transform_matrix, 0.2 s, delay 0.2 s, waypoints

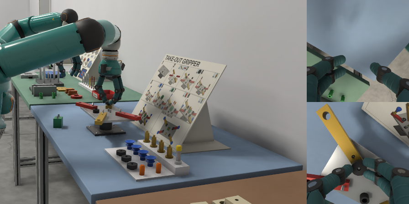R 508 10 950, 0 1 -100, 70 -71 -1, 17, tips 0 -17 144, 12 16 146, -12 17 146. L 392 335 1005, 0 0 -100, -78 -63 0, 41, tips 0 30 145, 12 -29 146, -12 -29 146. Base. Camera 250 -1367 1217, 29 94 -19, 96 -29 5
right matrix: 0.712 0.702 0.001 0.508 0.702 -0.712 0.012 0.010 0.009 -0.007 -1.000 0.950; gripper: 0.017; thumb: 0.000 -0.017 0.144; index: 0.012 0.016 0.146; middle: -0.012 0.017 0.146
left matrix: 0.627 -0.779 -0.004 0.392 -0.779 -0.627 0.002 0.335 -0.004 0.002 -1.000 1.005; gripper: 0.041; thumb: 0.000 0.030 0.145; index: 0.012 -0.029 0.146; middle: -0.012 -0.029 0.146
base: 0.000 0.000 0.000

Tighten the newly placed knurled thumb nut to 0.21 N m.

right matrix: 0.807 0.590 0.003 0.507 0.590 -0.807 0.012 0.009 0.009 -0.008 -1.000 0.952; gripper: 0.002; thumb: 0.000 0.000 0.137; index: 0.012 0.003 0.141; middle: -0.012 0.002 0.140
left matrix: 0.627 -0.779 -0.004 0.392 -0.779 -0.627 0.002 0.334 -0.004 0.002 -1.000 1.005; thumb: 0.000 0.029 0.146; middle: -0.012 -0.028 0.147
